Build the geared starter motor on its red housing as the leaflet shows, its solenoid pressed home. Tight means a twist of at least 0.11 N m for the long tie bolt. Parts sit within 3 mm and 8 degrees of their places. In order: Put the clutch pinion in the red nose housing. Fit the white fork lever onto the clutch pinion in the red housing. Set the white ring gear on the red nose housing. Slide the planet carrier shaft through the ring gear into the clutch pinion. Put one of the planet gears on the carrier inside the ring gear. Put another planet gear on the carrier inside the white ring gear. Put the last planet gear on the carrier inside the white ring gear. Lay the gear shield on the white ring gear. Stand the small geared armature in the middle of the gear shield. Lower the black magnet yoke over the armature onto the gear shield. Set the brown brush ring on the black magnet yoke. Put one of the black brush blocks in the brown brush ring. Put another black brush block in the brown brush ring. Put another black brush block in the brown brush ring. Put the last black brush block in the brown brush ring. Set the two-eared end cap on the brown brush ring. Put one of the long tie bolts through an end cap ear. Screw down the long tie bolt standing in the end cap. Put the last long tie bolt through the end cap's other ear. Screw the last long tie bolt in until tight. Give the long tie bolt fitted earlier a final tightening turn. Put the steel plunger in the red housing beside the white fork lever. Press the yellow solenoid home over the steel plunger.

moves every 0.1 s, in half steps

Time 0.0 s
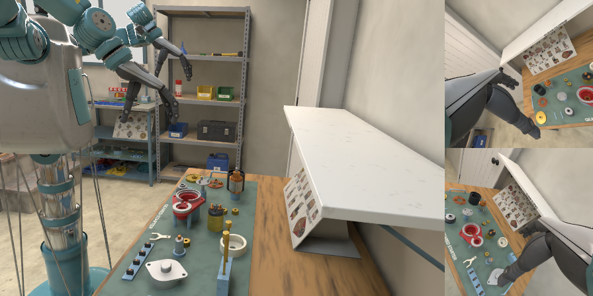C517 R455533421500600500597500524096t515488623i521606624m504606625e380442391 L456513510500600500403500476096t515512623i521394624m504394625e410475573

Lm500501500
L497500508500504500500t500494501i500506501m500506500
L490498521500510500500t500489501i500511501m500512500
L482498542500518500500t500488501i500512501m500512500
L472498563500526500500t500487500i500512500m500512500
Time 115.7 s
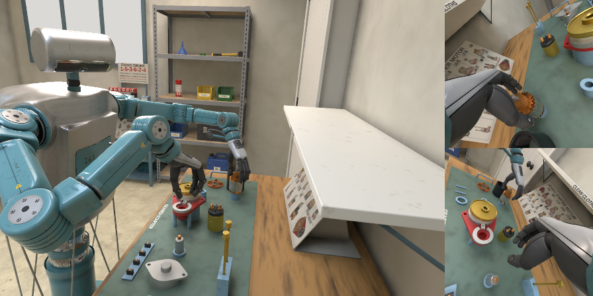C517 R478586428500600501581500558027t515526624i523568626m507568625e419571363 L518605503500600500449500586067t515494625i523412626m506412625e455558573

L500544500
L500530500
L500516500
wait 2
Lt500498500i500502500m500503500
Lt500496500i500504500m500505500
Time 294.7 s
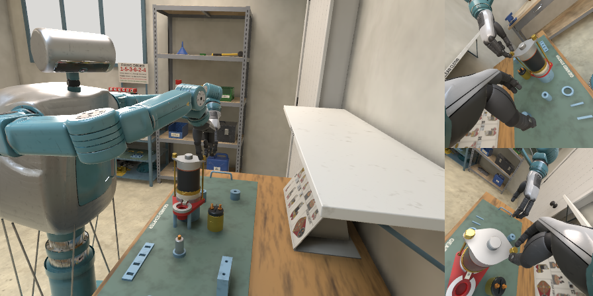C517 R487570465500600500537500593009t515530624i515564625m506543574e440537385 L492578511500600500481500598071t516496624i524410625m507410625e446547588

R500504500500388500500t500504500i500497500
R500502500500386500500t500504500
R499500501500420500500t500504500i500496500
R499500501499472499500t500499500i500496500
R500500500497538497500t500504499i500498500
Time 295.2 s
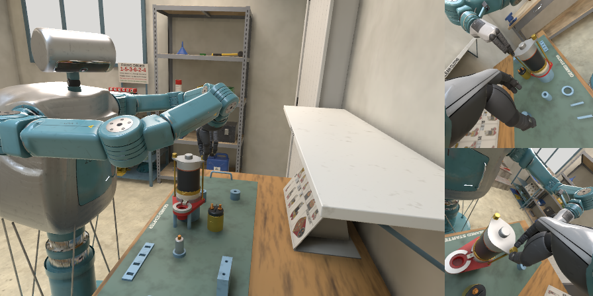C517 R487571465499600501465499594005t515532625i516560625m506543574e446543402 L492578511500600500481499598071t516496624i524410625m507410625e446547588

R501500499496592499500t501511497i501493497m500500497
R500500497499612499500t502515495i502489496e470488409
R499500499501612499500t503515495i502487495m500500497
R499498501503608500500t504515495i502486495m500500497
R497498503501608501500t505516494i503485494m500500497
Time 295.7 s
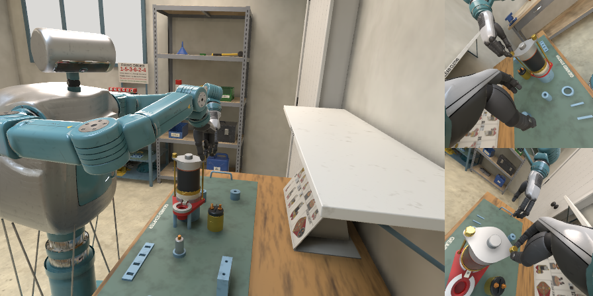C517 R488571465500600500552500585001t513535624i516559625m506544571e440540384 L492578511500600500481500598071t516496624i524410625m507410625e446547588

R497500503500610500500m500500497e503476511
R497498503499614499500m500500497
R499498504500618497500m500500497
R499498504500620497500e520452581
R500498503499622499500t506516495i501486495m500500497e518448599
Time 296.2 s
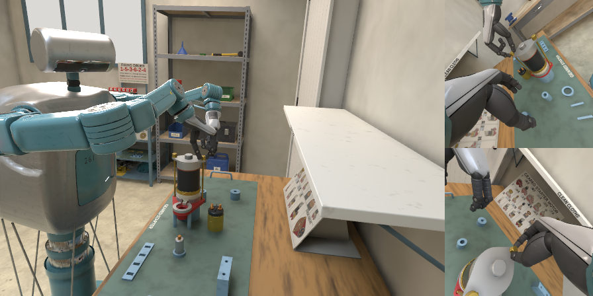C517 R487571465499600500600501499001t512535623i517559624m506544566e443531394 L492577511500600501481499598071t516496624i524410625m507410625e446547588

R501500504497624500500e507430613
R501498504497626500500e497428623 Le501500499
R501498501497626497500t507516495i502487495m500501498e494462620
R501498501497612497500t505511497i502491497m500501499
R501498501499566499500t501502499i500498499m500500501
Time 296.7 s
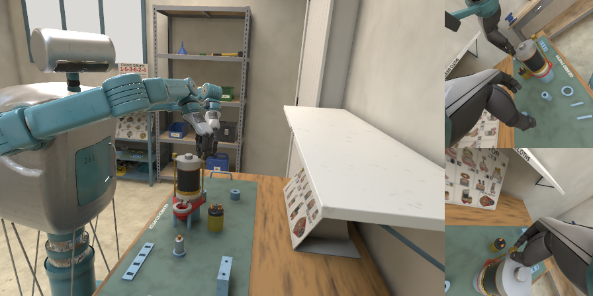C517 R487571465500600500546501411002t512535624i516559625m506545563e444521422 L492578511500600501481499598071t516496624i524410625m507410625e446547588

Rt500499500i500501500m500499501
R501498499499504499500t500498500i500501500
Rt500498500i500501500
hold
R501500501500484500500
